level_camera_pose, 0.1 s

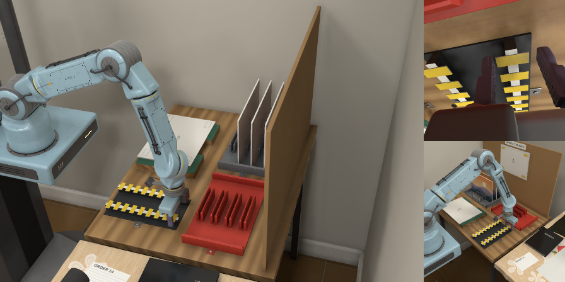R -153 1145 1168, 1 100 0, -31 0 -95, 44. Base. Camera 1181, -2 60 80, 100 4 0
R462786542501600500469500405044 B500500500

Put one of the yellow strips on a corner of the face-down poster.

R462786542500600500469500405031
